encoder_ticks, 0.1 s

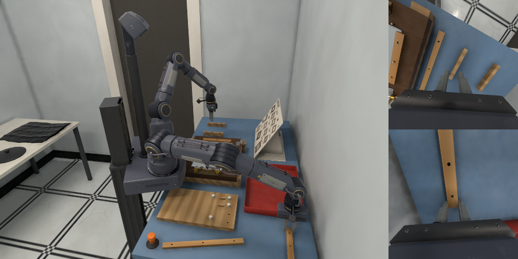R joints 39 70 24 48 -46 61 -77, 580 -473 13, 0 0 -100, -92 39 0, 23. L joints 39 28 11 99 -31 46 -10, 412 439 153, 1 0 -100, 1 100 0, 24. Torso joints 596. Base. Camera 122 -1209 907, 9 89 -45, 99 -12 -5
2486,2843,2316,2590,1529,2739,1171,23,2495,2372,2168,3175,1692,2573,1930,24,596,0,0,2048

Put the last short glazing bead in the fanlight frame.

2484,2824,2317,2604,1533,2746,1175,11,2496,2372,2168,3176,1692,2573,1930,24,596,0,0,2048
